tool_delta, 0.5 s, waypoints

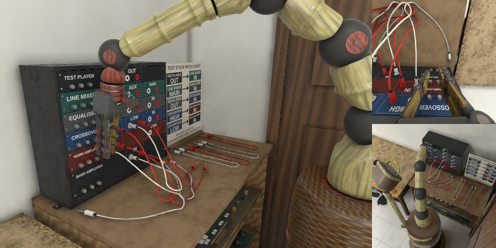R -235 276 718, -17 98 10, -45 1 -89, 25. Base. Camera 461, 0 27 96, 100 0 0

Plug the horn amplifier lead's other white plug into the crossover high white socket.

R513584590496500484500 B500500500
